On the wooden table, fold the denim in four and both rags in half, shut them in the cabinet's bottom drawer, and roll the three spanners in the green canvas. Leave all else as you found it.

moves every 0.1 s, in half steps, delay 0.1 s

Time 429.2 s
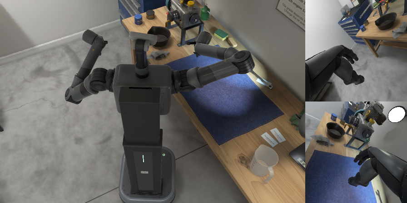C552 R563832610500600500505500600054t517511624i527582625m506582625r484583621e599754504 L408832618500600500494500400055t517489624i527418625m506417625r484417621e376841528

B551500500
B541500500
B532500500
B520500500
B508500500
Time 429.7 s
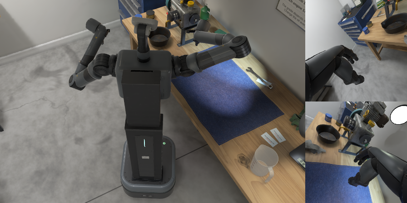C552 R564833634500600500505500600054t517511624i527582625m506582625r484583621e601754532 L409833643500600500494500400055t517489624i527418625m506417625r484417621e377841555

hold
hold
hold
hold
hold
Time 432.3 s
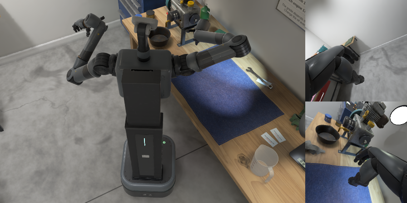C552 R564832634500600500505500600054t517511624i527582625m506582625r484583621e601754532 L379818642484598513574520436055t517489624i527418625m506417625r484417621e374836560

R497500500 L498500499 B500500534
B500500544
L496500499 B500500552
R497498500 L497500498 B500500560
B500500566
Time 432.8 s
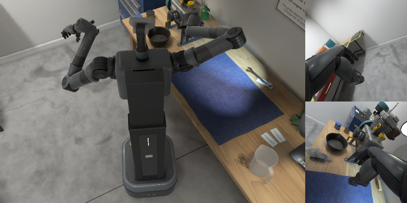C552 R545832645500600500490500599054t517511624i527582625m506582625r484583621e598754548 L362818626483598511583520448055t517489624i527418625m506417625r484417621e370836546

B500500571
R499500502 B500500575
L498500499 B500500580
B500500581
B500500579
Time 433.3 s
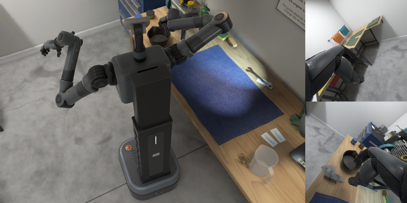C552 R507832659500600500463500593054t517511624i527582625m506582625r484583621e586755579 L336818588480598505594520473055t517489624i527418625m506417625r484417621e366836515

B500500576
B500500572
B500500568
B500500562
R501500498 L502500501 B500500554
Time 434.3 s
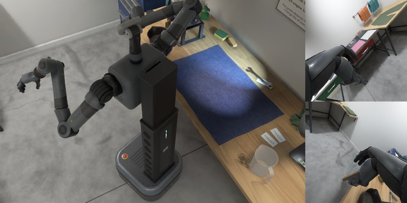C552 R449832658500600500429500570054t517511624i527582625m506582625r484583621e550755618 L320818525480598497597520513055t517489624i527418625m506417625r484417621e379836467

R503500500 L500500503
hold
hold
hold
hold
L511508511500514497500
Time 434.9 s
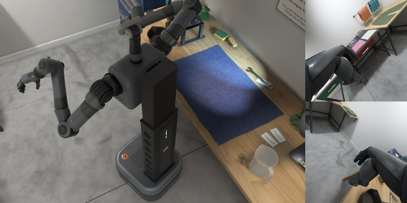C552 R449832658500600500429500570054t517511624i527582625m506582625r484583621e550754618 L320818525480598497597520513055t517489624i527418625m506417625r484417621e379836467

L523514526498528493500
L528518529498534493500
L526518528498534493500
L526518528498534493500
L526518528497534490500
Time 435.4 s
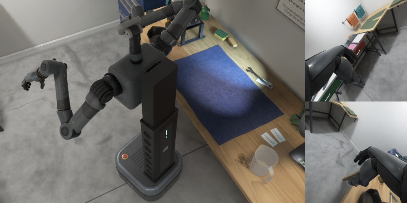C552 R449832658500600500429500570054t517511624i527582625m506582625r484583621e550754618 L327822532485599500598515487055t517489624i527418625m506417625r484417621e382839465

L526518528497534490500
L525518530498534493500
L527518531498534493500
L526518528499534492500
L526518528499534492500
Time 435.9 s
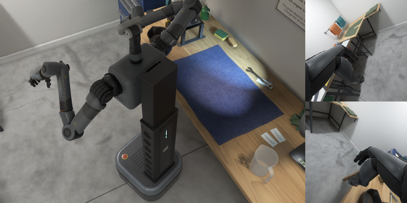C552 R449832658500600500429500570054t517511624i527582625m506582625r484583621e550754618 L334827540492600501589507456055t517489624i527418625m506417625r484417621e384841466

L526518528499534492500
L525518530498534493500
L523516528498532493500
L516510518499520494500
hold
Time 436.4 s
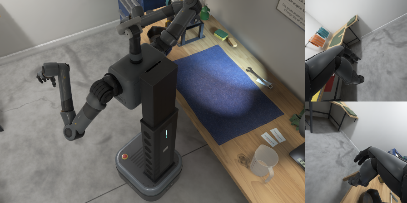C552 R449832658500600500428500570054t517511624i527582625m506582625r484583621e550754618 L341832547499600500573501432055t517489624i527418625m506417625r484417621e385842467

hold
hold
hold
hold
B500500497
B500500492
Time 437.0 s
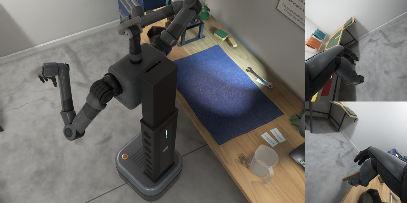C552 R449832658500600500429500570054t517511624i527582625m506582625r484583621e550754618 L341832548500600500571500430055t517489624i527418625m506417625r484417621e385842467

B500500485
B500500479
B500500474
R502500501 L500498503 B500500469
B500500464
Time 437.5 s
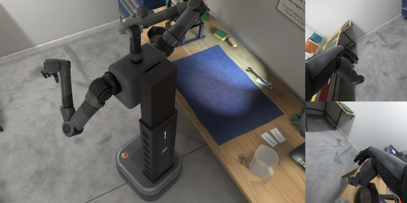C552 R459832659500600500433500575054t517511624i527582625m506582625r484583621e555754613 L344832557500600500566500425055t517489624i527418625m506417625r484417621e382842472

R503500500 B500500459
B500500454
B500500449
L502500501 B500500445
B500500441
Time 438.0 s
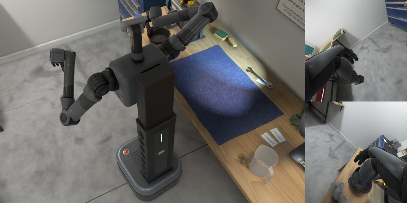C552 R487832661500600500449500586054t517511624i527582625m506582625r484583621e573754596 L354832583500600500551500414055t517489624i527418625m506417625r484417621e375842494

B500500437
B500500432
B500500428
R503500500 B500500426
B500500423
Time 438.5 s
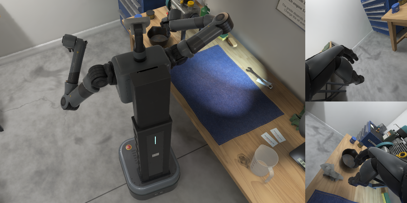C552 R523832655500600500473500596054t517511624i527582625m506582625r484583621e589753570 L375832613500600500527500404055t517489624i527418625m506417625r484417621e372842521

B500500421
B500500418
B500500417
B500500415
B500500415
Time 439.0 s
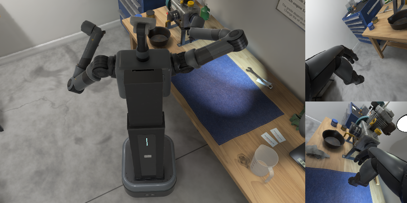C552 R559832638500600500500500600054t517511624i527582625m506582625r484583621e599753541 L405832638500600500500500400055t517489624i527418625m506417625r484417621e376842548

L500500500 B500500413
B500500413
B500500414
B500500413
B500500415
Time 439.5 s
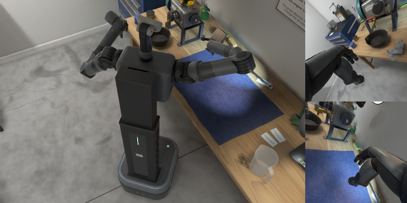C552 R593832606500600500532500595054t517511624i527582625m506582625r484583621e600753502 L447832656500600500468500405055t517489624i527418625m506417625r484417621e391842580

B500500416
B500500418
B500500421
B500500423
B500500425
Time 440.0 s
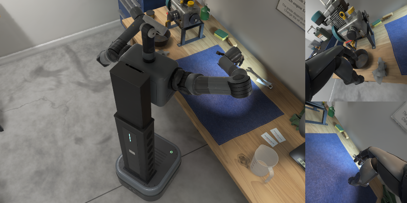C552 R616832564500600500562500579054t517511624i527582625m506582625r484583621e586753460 L495832660500600500438500422055t517489624i527418625m506417625r484417621e419842608

B500500428
B500500432
B500500435
B500500439
R499498502 B500500444
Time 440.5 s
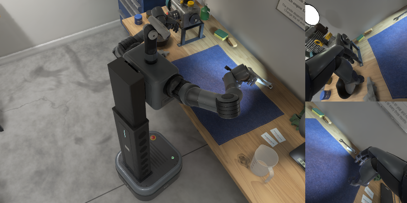C552 R623832528500600500580500561054t517511624i527582625m506582625r484583621e568753435 L530832651500600500420500440055t517489624i527418625m506417625r484417621e444842620

B500500449
L497500500 B500500454
B500500458
B500500463
B500500469
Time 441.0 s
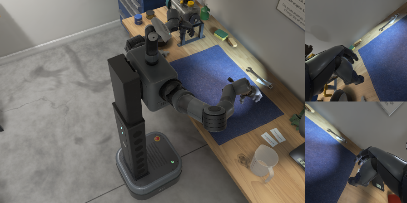C552 R623832506500600500588500547054t517511624i527582625m506582625r484583621e555753424 L550832642500600500412500453055t517489624i527418625m506417625r484417621e459842624

B500500475
R500500503 B500500480
L499500502 B500500485
B500500491
hold
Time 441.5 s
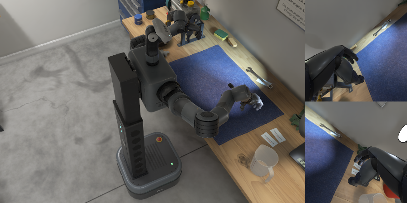C552 R621832494500600500592500540054t517511624i527582625m506582625r484583621e546754417 L560832636500600500408500461055t517489624i527418625m506417625r484417621e469842626

hold
L499500502
hold
hold
hold
R526516515 L522516514
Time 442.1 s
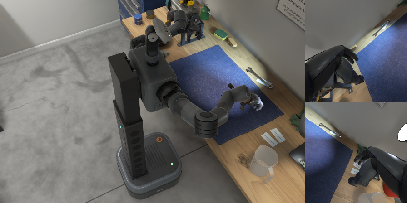C552 R621832494500600500592500540054t517511624i527582625m506582625r484583621e546754417 L560832636500600500408500461055t517489624i527418625m506417625r484417621e469842626

R552532531500498500500 L542532530500498500500
R564544535 L553540536
R564544538500498500500 L554542535500498500500
R558540540500498500500 L549540535
R555538540500498500500 L546538536501498498500
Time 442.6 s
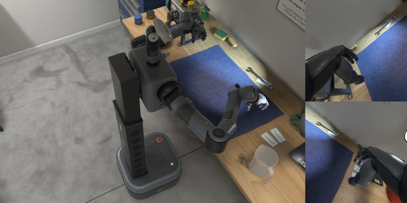C552 R636841502500600500591500541054t517511624i527582625m506582625r484583621e565790417 L572841643500600499409499459055t517489624i527418625m506417625r484417621e475842627

R558538540 L547536537501498498500
R562540538501498498500 L550538537
R560540537501496498500 L551538535501498498500
R560538537 L550540534501496498500
R560536537 L549538535
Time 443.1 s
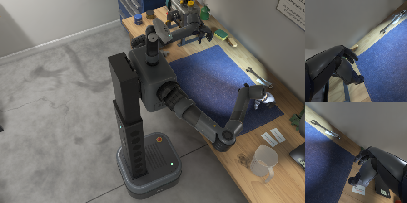C552 R652852512499600500590501543054t517511624i527582625m506582625r484583621e576805431 L585852653500600500409500458055t517489624i527418625m506417625r484417621e484840628

R559538538498498499500 L549538535500498500500
R560538537 L549538535
R560540534501498498500 L549540535501498498500
R552550531 L547552531
R547562527 L541562529
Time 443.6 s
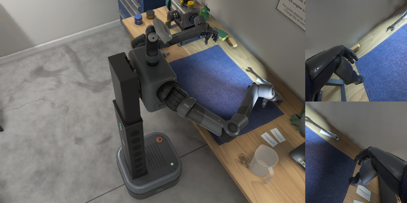C552 R666862521499600499590501544054t517511624i527582625m506582625r484583621e583812445 L597862662499600500410499456055t517489624i527418625m506417625r484417621e493838628

R544566524e514518559 L539568528
R544568524 L542570528
R544568524 L541568529
R541564522 L537564527
R526538513 L523538516
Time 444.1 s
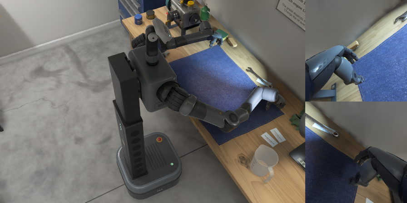C552 R680882529499600499590501545054t517511624i527582625m506582625r484583621e587818468 L610881671499600500410500456055t517489624i527418625m506417625r484417621e507835624

L508512503
hold
hold
hold
hold
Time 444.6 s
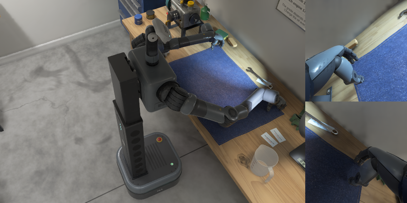C552 R682885530500600500590500544054t517511624i527582625m506582625r484583621e587819470 L611884672500600500410500456055t517489624i527418625m506417625r484417621e509834624

R503500500 L503502500
R501500498 L503502500
hold
hold
hold
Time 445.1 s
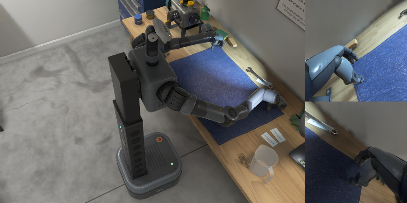C552 R682885530500600500590500544054t517511624i527582625m506582625r484583621e587819471 L612885672500600500410500456055t517489624i527418625m506417625r484417621e509834624

R500504500 L500504500
R500510500 L500510500
R500516500 L500514500
R500518500 L500516500
R500514500 L500516500
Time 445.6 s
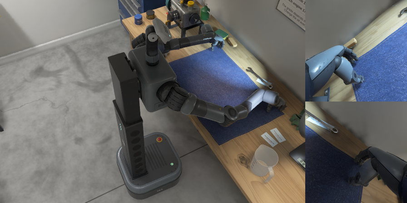C552 R682887530500600500590500544054t517511624i527582625m506582625r484583621e587819472 L612887672500600500410500456055t517489624i527418625m506417625r484417621e510834623

R500510500 L498512499
R500506500 L498506499
R500506500 L498508499
R500508500 L500510500
R500510500
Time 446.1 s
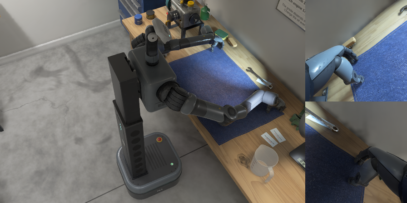C552 R682889530501600500590499544054t517511624i527582625m506582624r484583621e587820473 L612889672501600501410501456055t517489624i527417625m506417625r484417621e510835623

hold
Rm500501500
R500510500 Lt500501500
hold
Ri500501500m500501501
hold
Lt499501499
Rm500502501
hold
Ri500502500 L500510500
R498512499500500500500 L500512500500500500500t500500501
R498510499501500498500
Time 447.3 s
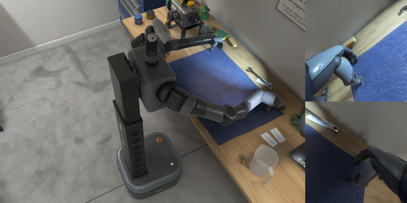C552 R682889530502600500590498544055t517511623i527582625m506582625r484583621e587820473 L612889672502600501410502456056t516490623i527418625m506418624r484417621e510835623

Rm500502501 L498512499500500500500
Ri500499500 L500512500t501500500m500499500
L499512502
Rt500501500m500499500r500496500 Lt501497500i500502500m500501500r500505500
Rt501508500i500496500m500497500r501494500 Lt501489500i500506500m500504500r501506500
Rt501515499i499493500m500495499 L500510500t502482498i499510499m500506499
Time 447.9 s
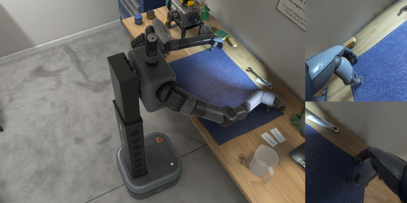C552 R682889530502600501590498544054t517512623i527583625m506583625r484583621e586821472 L612889672502600501410502456055t516489623i527418625m506417625r484418621e510835623

Rt501519498i499491499m500494499 Lt502480498i499510499m500506499r500504500
Rt502524495i499488498m500492498r500497500 Lt502479496i499511498m500508499r500505500
Rt501516497m500493499r500495500 Lt501490498r501507500
Rt500507499m500494500r501493500 Lt500497500i500504500r500505500
Rt499497502i500497501m500496501r501493500 L497508500t499507502i500499501m500500501r500501500
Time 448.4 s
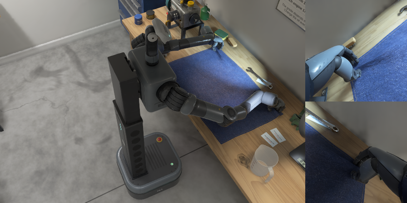C552 R682890530502600501590498544019t518536620i526570623m506573623r485574621e586821472 L612889672502600501410502456021t518467621i526431623m506427623r485428621e509835622

Rt499494502i500499501r501494500 Lt499513502i501494501m500497501r500496500
Rt499494502m500498501r500495500 L499510502t499514502i501494501
R500510500r500496500 Lt499514502i501493501m500497501
Rt500496501 Lt499512502m500497501r500498500
Rm500499500r500498500 Lt500511501i500496500m500499500r500499500
